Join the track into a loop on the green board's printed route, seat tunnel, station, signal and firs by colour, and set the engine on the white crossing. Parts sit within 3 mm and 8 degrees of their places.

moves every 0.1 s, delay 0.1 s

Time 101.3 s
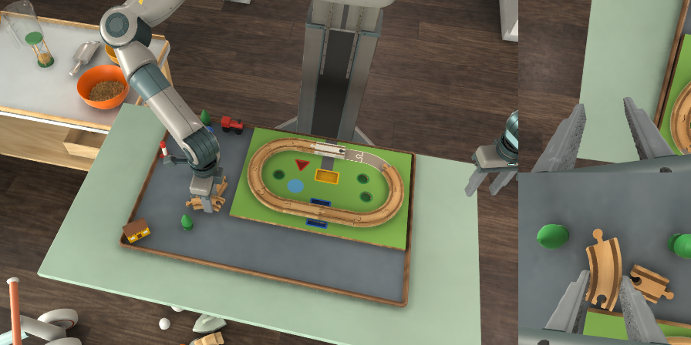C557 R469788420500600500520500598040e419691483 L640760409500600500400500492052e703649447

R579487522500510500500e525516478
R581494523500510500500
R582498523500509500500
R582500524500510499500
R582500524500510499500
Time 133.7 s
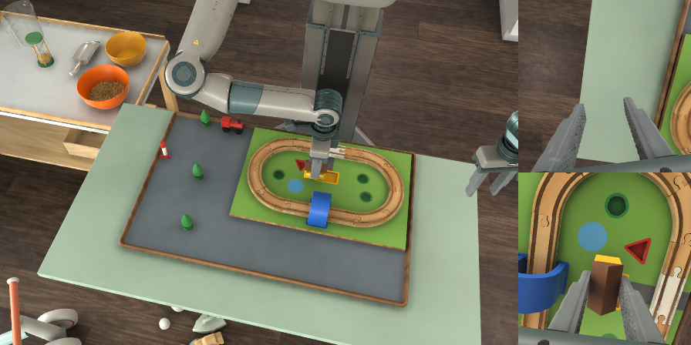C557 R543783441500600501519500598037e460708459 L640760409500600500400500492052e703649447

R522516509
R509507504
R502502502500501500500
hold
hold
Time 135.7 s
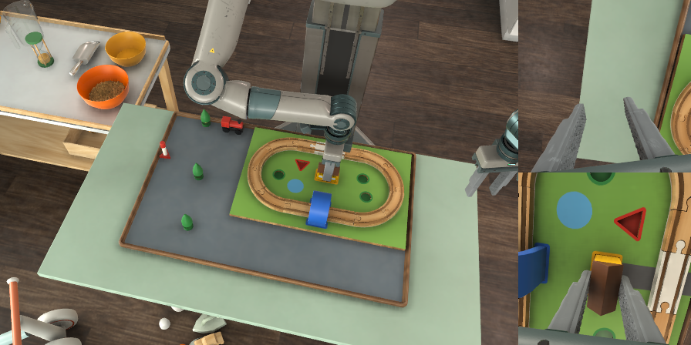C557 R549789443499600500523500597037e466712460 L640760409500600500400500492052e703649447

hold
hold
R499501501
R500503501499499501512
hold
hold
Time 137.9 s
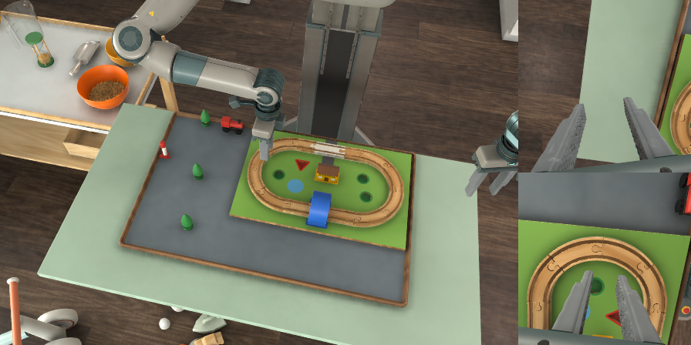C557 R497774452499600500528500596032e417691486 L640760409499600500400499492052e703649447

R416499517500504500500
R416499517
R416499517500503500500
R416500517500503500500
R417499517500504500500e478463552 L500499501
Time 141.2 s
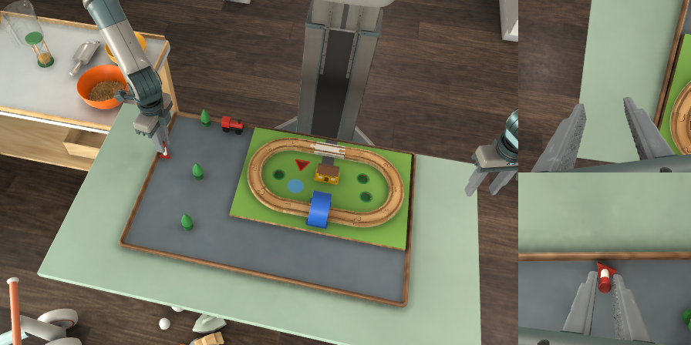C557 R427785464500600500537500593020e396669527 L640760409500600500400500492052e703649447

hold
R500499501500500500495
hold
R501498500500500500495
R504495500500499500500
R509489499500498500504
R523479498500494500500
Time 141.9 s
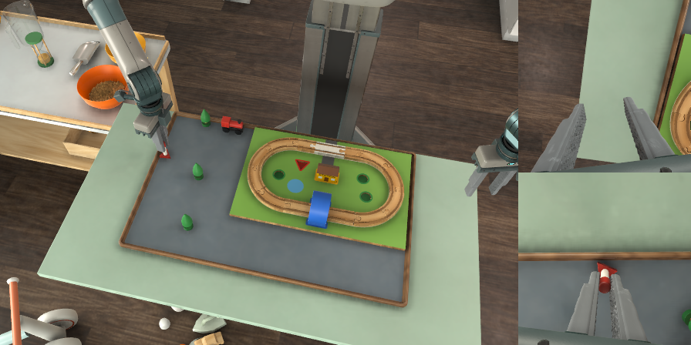C557 R427785464500600500537500593014e395669527 L640760409500600500400500492052e703649446

R539471496500490500500
R557473494500485500500e503504477
R571480493500482500500
R579490492500480500500
R583495491500479500500
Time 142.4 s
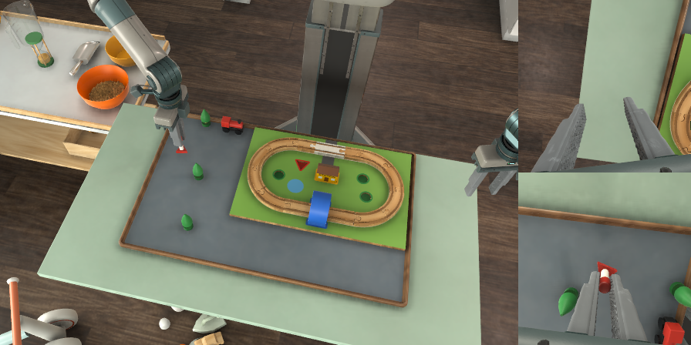C557 R447775462500600500520500598014e397672518 L640760409500600500400500492052e703649447

R584498491500478500500
R584499492500478500500e531534437
R584500492500478500500e537533434
R583499491500478499500
R583499491500478499500
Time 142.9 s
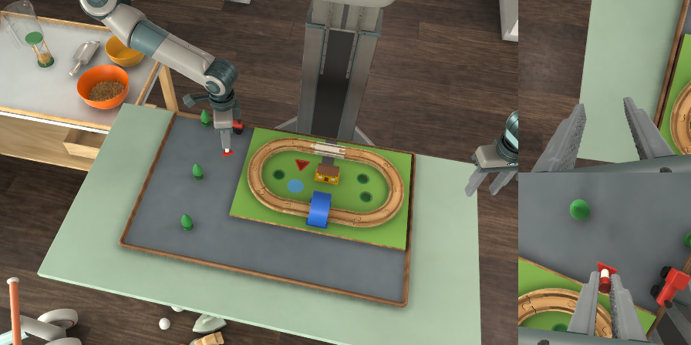C557 R482775459500600500488500599014e411686493 L640760409500600500400500492052e703649446

R583499491500479499500
R583501492500479500500
R581504492500479500500
R572510493500481500500e563522451
R560515494500484499500e555517463
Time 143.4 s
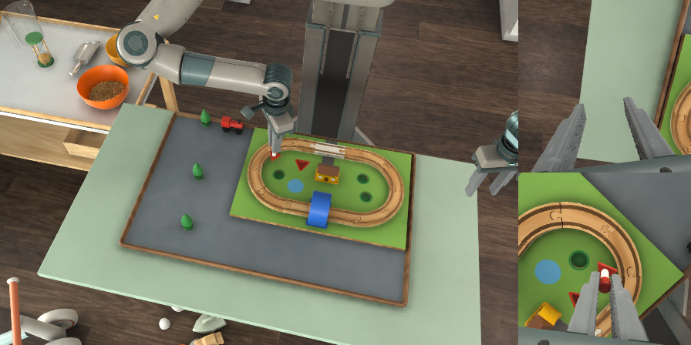C557 R516776455500600500458500591014e436698468 L640760409500600500400500492052e703649447

R541516497500489500500
R524512499499493499500
R511507500
hold
R501500501500500500500
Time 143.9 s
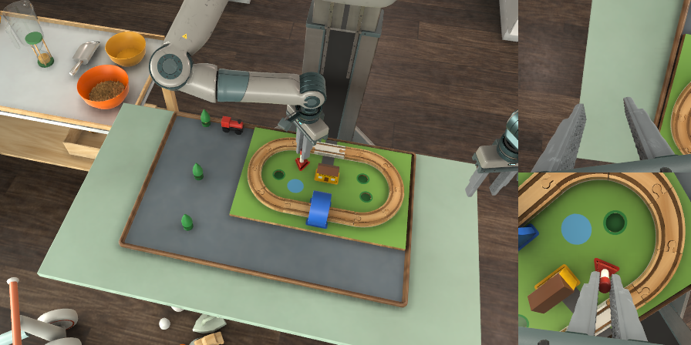C557 R531781454500600500447500585014e447702463 L640760409500600500400500492052e703649447

hold
hold
hold
hold
R498500501
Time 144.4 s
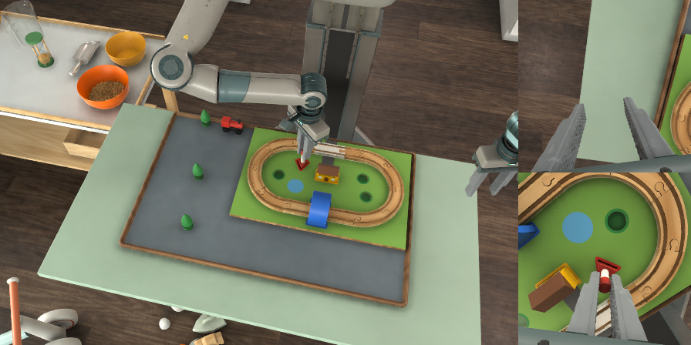C557 R531781454500600500447500585014e447702462 L640760409500600500400500492052e703649447

R497500501
hold
hold
R499499502
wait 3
R500500501
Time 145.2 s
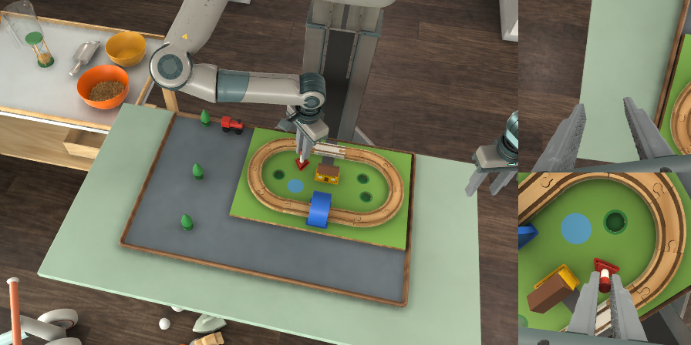C557 R530781454500600500447500585014e447702463 L640760409500600500400500492052e703649447

R500501501
R500503500
R500505501
hold
R500502501
hold
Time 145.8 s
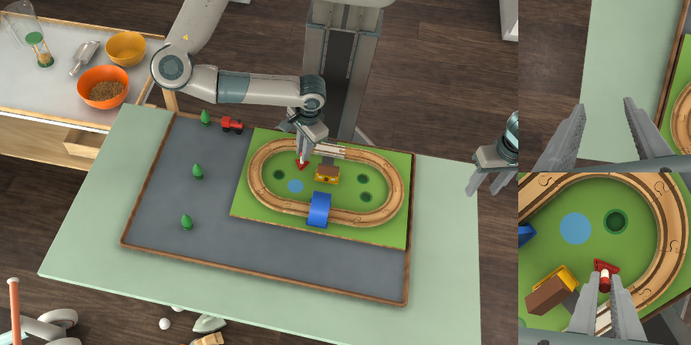C557 R531783454500600500447500585014e447703463 L640760409500600500400500492052e703649447

hold
R499501501499500499500
R499502501499500499514
R499503501
hold
hold
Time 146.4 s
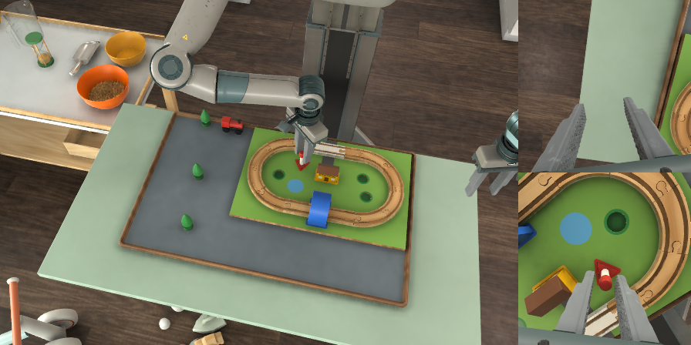C557 R530784454501600499447501585028e447703464 L640760409500600500400500492052e703649447

R500498501
R500494501
R499489501
R497479503
R492472505
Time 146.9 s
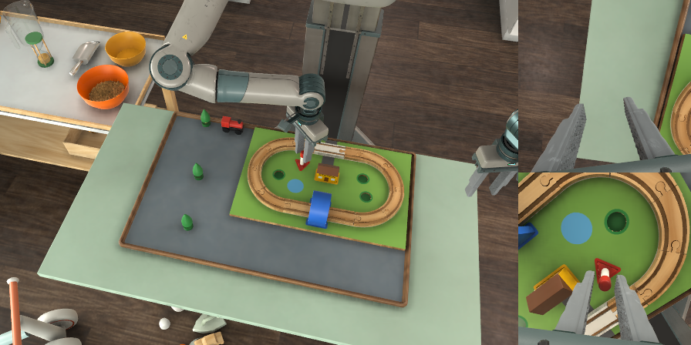C557 R530781454501600499447501585028e446702463 L640760409500600500400500492052e703649447

R481474511
R468482519501500500517
R453491528
R441496535
R434499540500501500500
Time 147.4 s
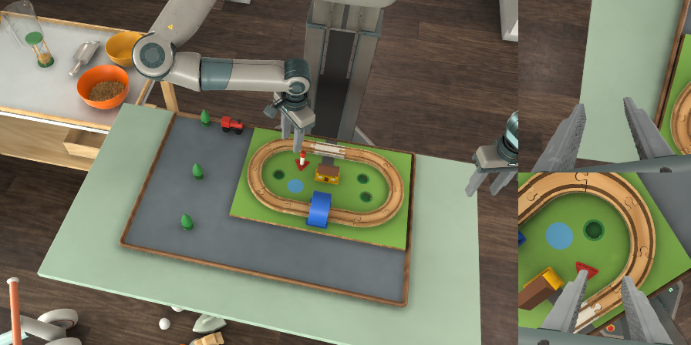C557 R517774462501600500447501585045e432696471 L640760409499600500400499492052e703649447

R431500542
R430500542
R430500542e446466569
R430499542
R430499541
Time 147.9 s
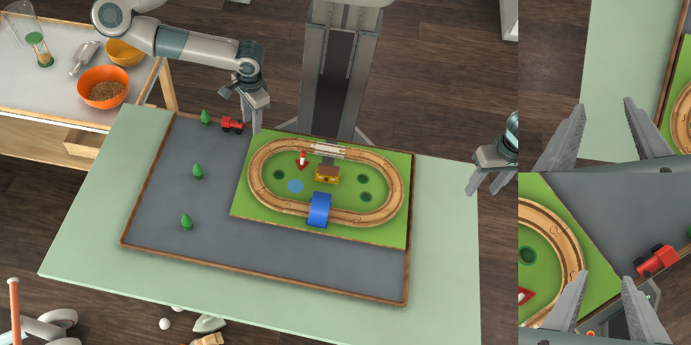C557 R487774478501600499447501585045e407685499 L640760409499600500400499492052e703649447

R430499541500501501500
R433500540
R440503536
R450506530
R466507521
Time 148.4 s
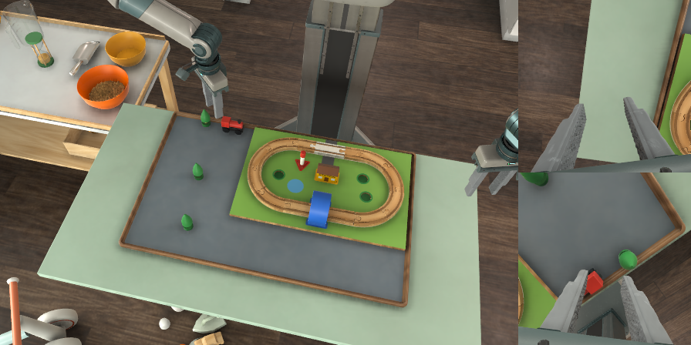C557 R460775493501600499448501585045e395668530 L640759409500600500400500492052e703649447

R480506512
R491504505
hold
hold
hold
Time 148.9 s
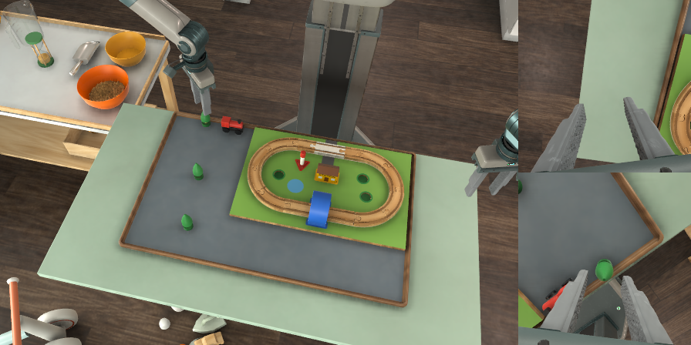C557 R455777496500600499448501585045e394665535 L640760409500600500400500492052e703649446

hold
hold
R502499500
hold
hold
R501500501
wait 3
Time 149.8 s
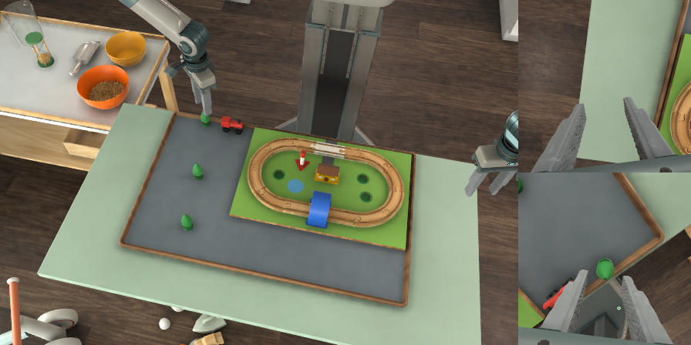C557 R456777496500600499448501585045e394665535 L640760409500600500400500492052e703649446

R500503501
R500507501500501500500
R500519501e502508488
R500529501e504514484
R500536501
R500534501
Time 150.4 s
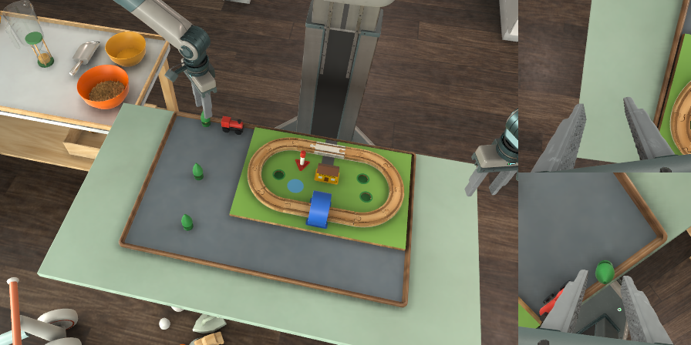C557 R456783496500600500449500586045e395669531 L640760409500600500400500492052e703649446

R500525501
R500514501500500500500
hold
R500501501500500500494
hold
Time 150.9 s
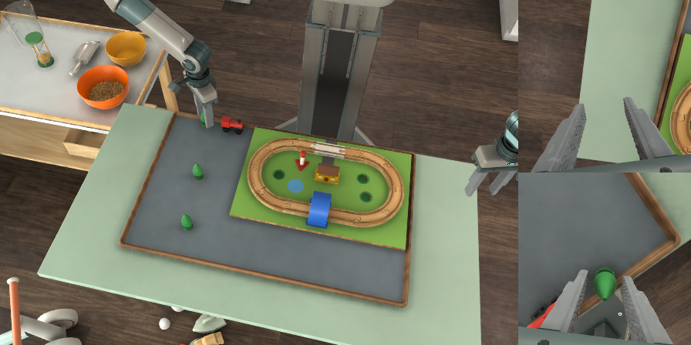C557 R456792496500600500449500586045e396673528 L640760409500600500400500492052e703649446

R500499500500500500494
hold
R500499500500500500494
hold
R500499501500500500494
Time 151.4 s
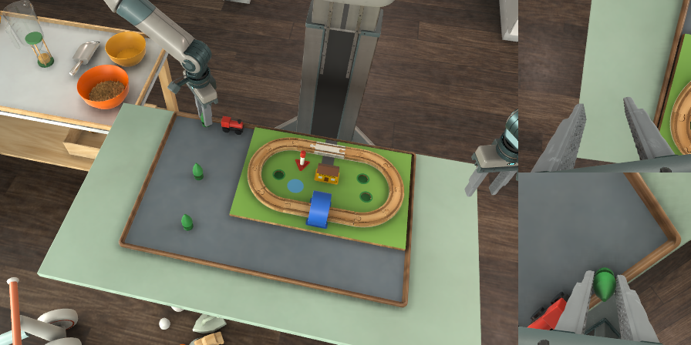C557 R456792496500600500449500586029e396673528 L640760409500600500400500492052e703649446

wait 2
R500495501
R500489501
R501476500
R503464498
R511459492500501500500
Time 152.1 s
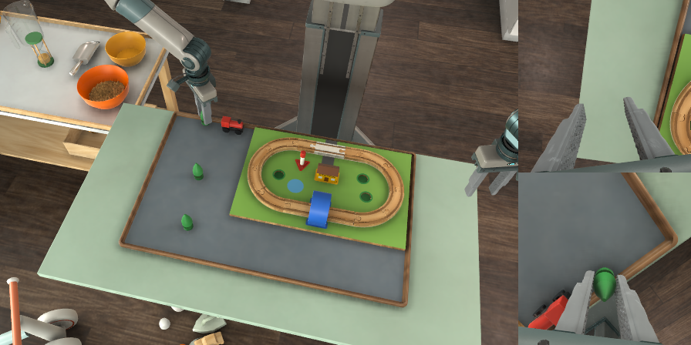C557 R456787496500600500449500586028e395670531 L640760409500600500400500492052e703649446

R519463484500503500500
R533475471500504500500
R544487461500505500500e513525442
R552495453500506500500
R556498449500507500500
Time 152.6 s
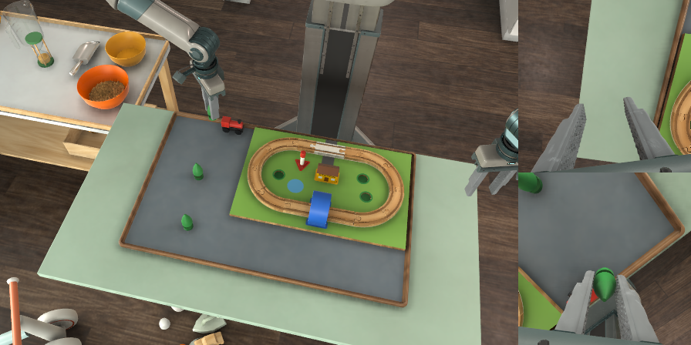C557 R467776486500600500453500588028e399674516 L640760409500600500400500492052e703649446

R558499447500507500500
R559499447500507500500
R559500447499507500500e545528428
R558502448499507500500e547524433
R557510449499506500500
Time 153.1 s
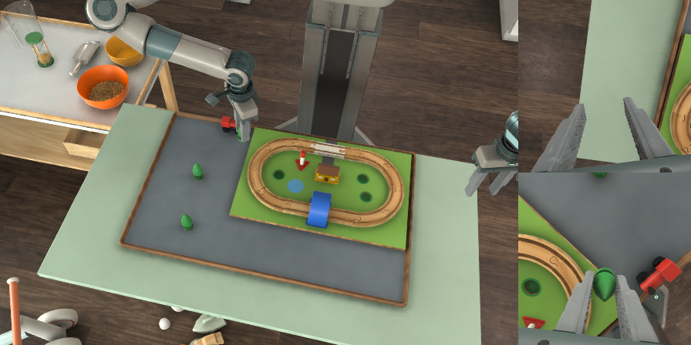C557 R491776464500600501462499593028e416688486 L640760409500600500400500492052e703649447

R554518452499506500500
R545526460499505499500
R534529470499504499500
R521525482499503499500
R510517491
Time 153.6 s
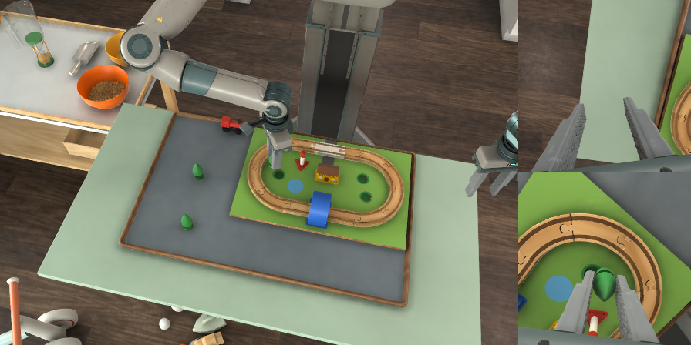C557 R511785446500600501470499595028e434698471 L640760409500600500400500492052e703649447

hold
R500503500
hold
hold
hold
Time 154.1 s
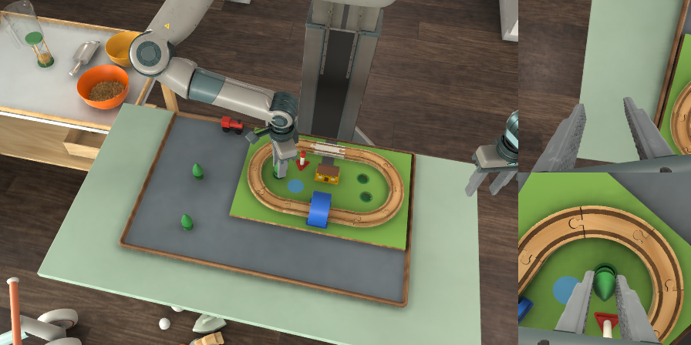C557 R513788445500600500471500596028e435699470 L640760409500600500400500492052e703649447

hold
hold
R498499501
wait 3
R499500501
hold
R499503502
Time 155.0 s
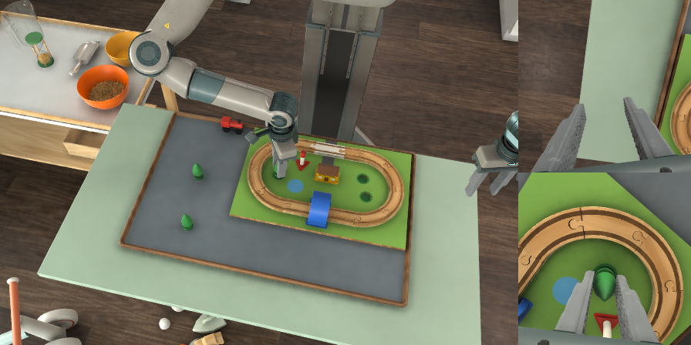C557 R513788445500600500471500596028e435699471 L640760409500600500400500492052e703649447

R499505502
hold
hold
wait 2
R500501501
R500503501500500500513
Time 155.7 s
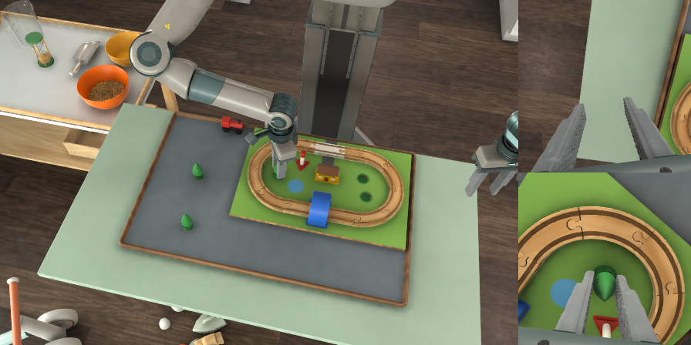C557 R513790445500600500471500596028e435700471 L640760409500600500400500492052e703649447

hold
hold
hold
R499499501
R499495501
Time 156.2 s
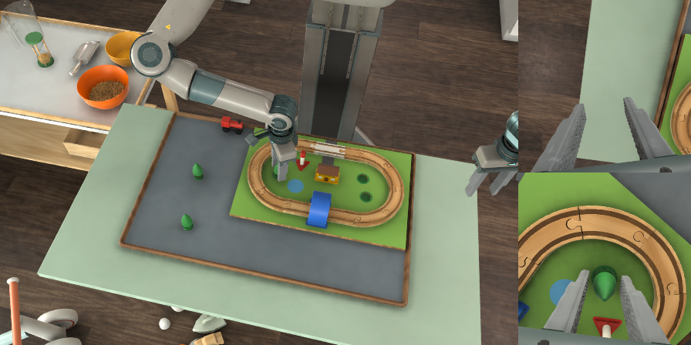C557 R513790445500600500471500596041e435700471 L640760409500600500400500492052e703649447

R499489501
R499475501
R497463501
R488458501
R476462502500500500504
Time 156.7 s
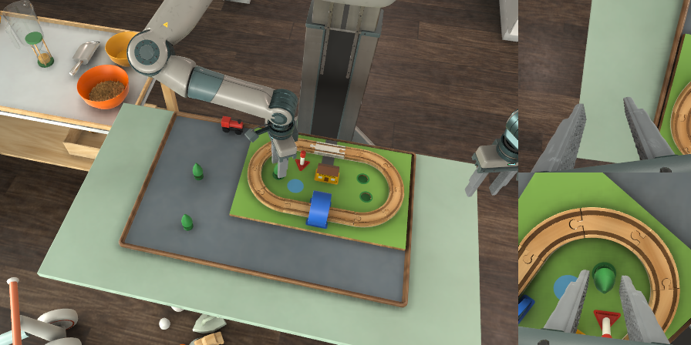C557 R512782445500600500471500596041e432695470 L640760409500600500400500492052e703649447

R455474502
R437486503500501500500e455469533
R423494503
R416498503
R413499503500501500500
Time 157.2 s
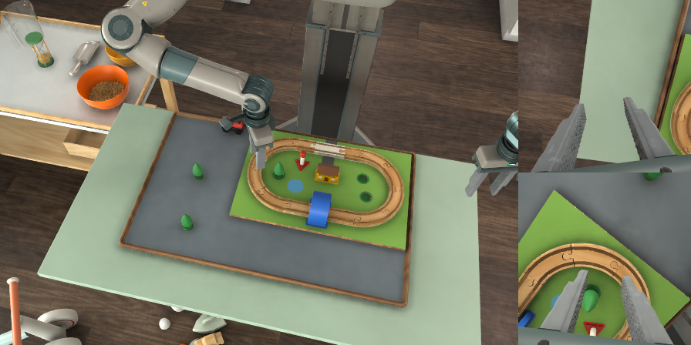C557 R491774445500600500471501596045e414683483 L640760409499600500400499492052e703649447

R414500503
R422503503500502501500
R433506503
R453507502
R471506502
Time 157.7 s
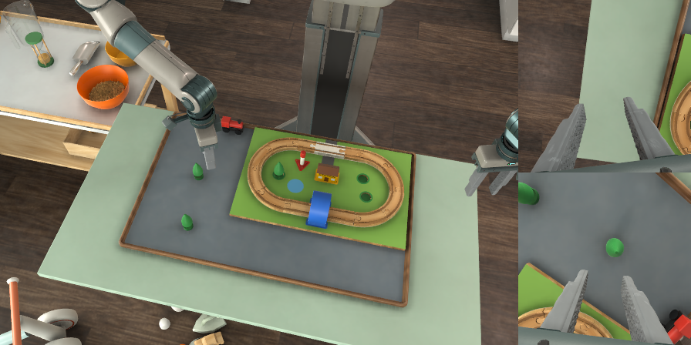C557 R458775445500600500473500596045e402674502 L640760409500600500400500492052e703649447

R487504501500500500500
hold
hold
hold
hold
hold
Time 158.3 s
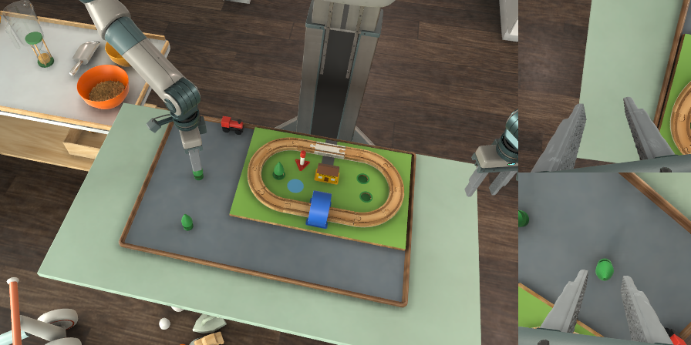C557 R453777445500600500473500596045e402674503 L640760409500600500400500492052e703649447

hold
R501499501
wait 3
R500503501
R500508501e503502494
R500520501
R500530500
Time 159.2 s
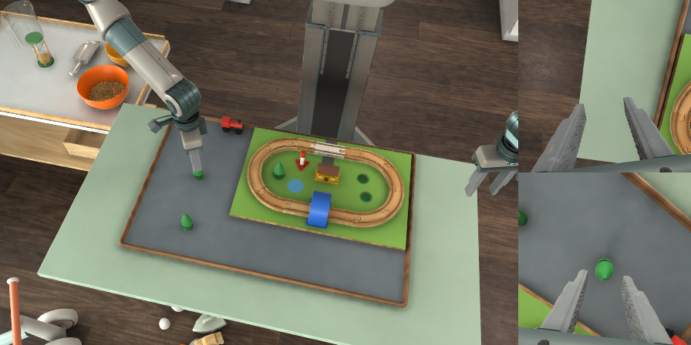C557 R453779445500600500473500596045e402674502 L640760409500600500400500492052e703649447

R500536501
R500534501
R500525501
R500514501
hold
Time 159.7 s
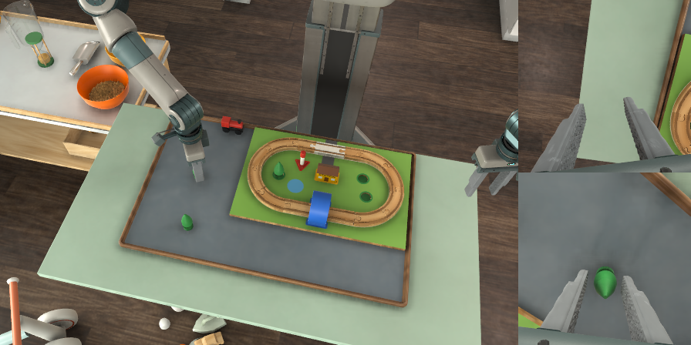C557 R453792445500600500473500596045e405681500 L640760409500600500400500492052e703649447

R501501501500499500494
hold
R500499500500500500494
hold
R500499501500500500494
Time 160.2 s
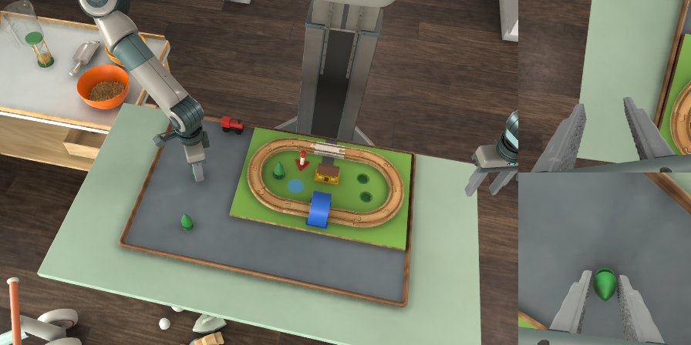C557 R453792445500600500473500596035e405681500 L640760409500600500400500492052e703649447

R500499501
R500499501500500500494
hold
R501499501499500500494
R503496501
R509490501500500500500
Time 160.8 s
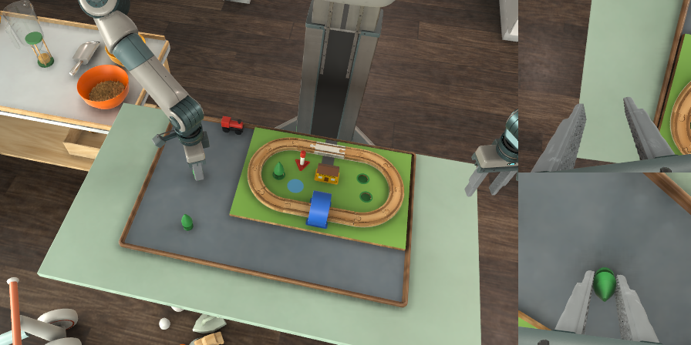C557 R453792445500600500473500596029e405681500 L640760409500600500400500492052e703649447

R524476499500501500500
R541462498500502500500
R560450497500504500500e510495470
R573446497500504500500
R581455497501505500500
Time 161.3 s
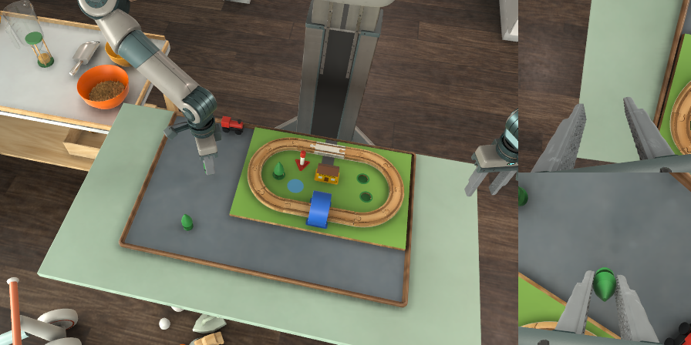C557 R468779444500600499476501597029e408679493 L640760409500600500400500492052e703649447

R584468497501505500500
R585483497501505500500
R586492497500505500500
R586497497500504500500e561527445
R586499497499504499500e566526449
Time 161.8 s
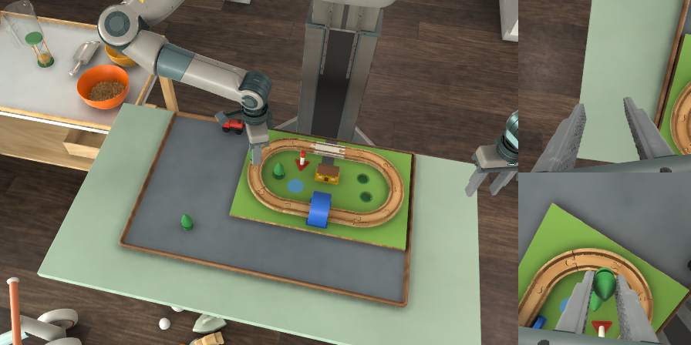C557 R503769443499600500483499598029e428689470 L640760409500600500400500492052e703649447

R585499497499504499500
R585500497499505499500
R585499497500505499500
R585501497500505499500
R584507497500505500500
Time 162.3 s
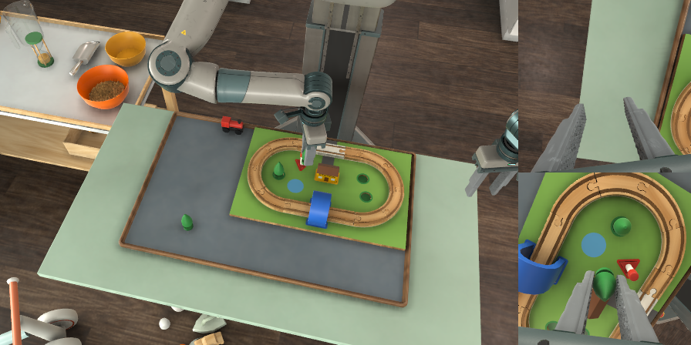C557 R539769442500600500489500599029e459698453 L640760409500600500400500492052e703649447

R582516497499505500500
R574527497499504500500
R563537498499503499500
R544540499499502499500
R525538500
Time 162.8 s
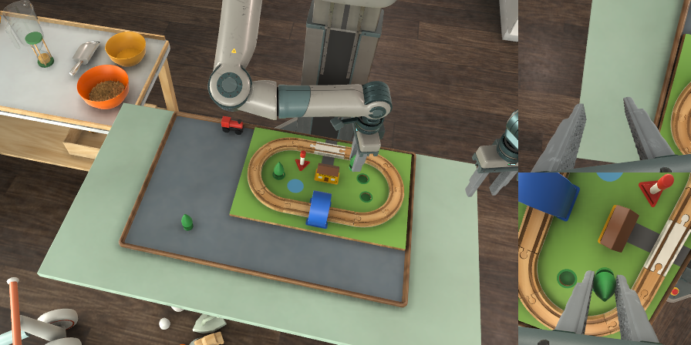C557 R571779441499600501495499600029e489707450 L640760409499600500400499492052e703649447

R510527500499501499500
R502517500
R500508501
hold
hold
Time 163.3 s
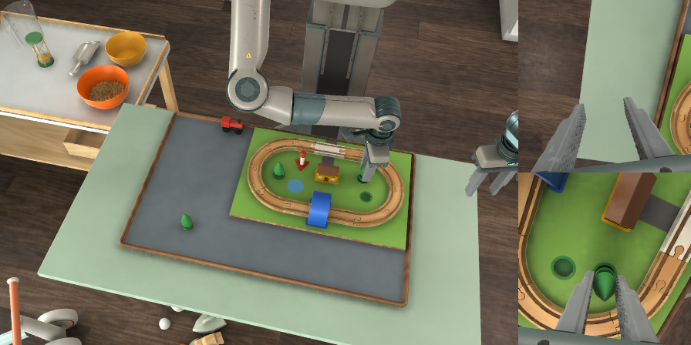C557 R575788441500600500496500600029e492710452 L640760409500600500400500492052e703649446

hold
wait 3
R498498501
hold
hold
hold
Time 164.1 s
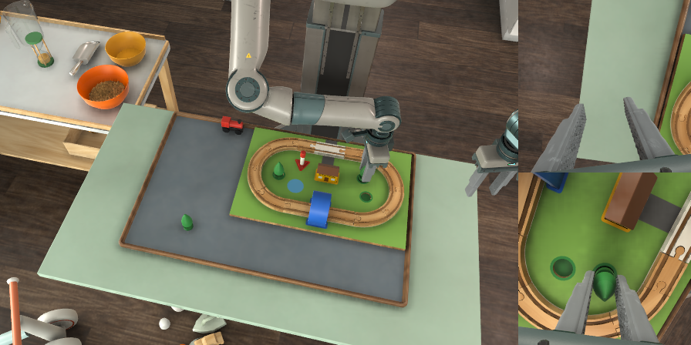C557 R575788441500600500496500600029e491710452 L640760409500600500400500492052e703649446

R499500501
R499501500
R499504501
R499505501
R499504501
hold
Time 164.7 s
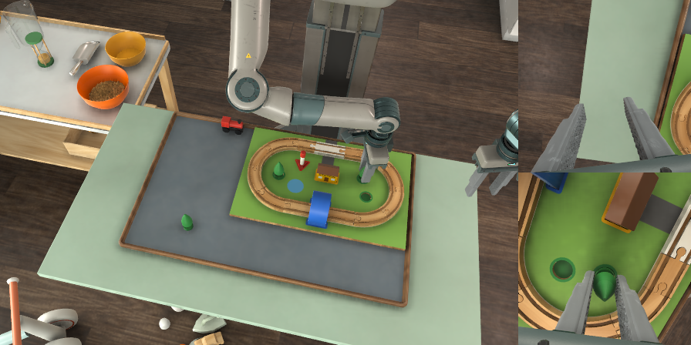C557 R575789441500600500496500600029e491711453 L640760409500600500400500492052e703649446

hold
hold
R499501501
R499502501500500499513
hold
R499501501
